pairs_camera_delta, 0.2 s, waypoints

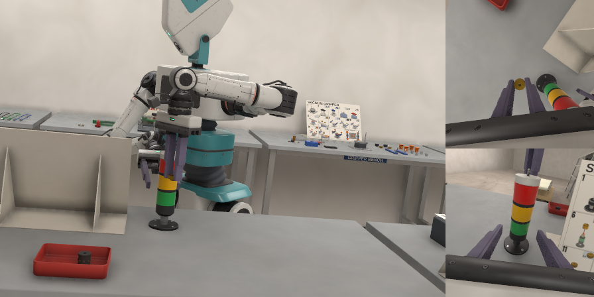R -182 108 1705, 22 51 -83, -96 -6 -28, 80. L -133 71 1497, -11 98 15, -75 -19 64, 25. Base. Camera 514, 11 -98 -16

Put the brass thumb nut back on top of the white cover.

R: position x=-12 y=-29 z=+47 rotation rx=+0.0 ry=-0.4 rz=+0.0 | L: position x=+1 y=-68 z=+21 rotation rx=+5.1 ry=-43.3 rz=-7.2 grip=-23 | base forward=+0 left=+0 turn_left=+0.0
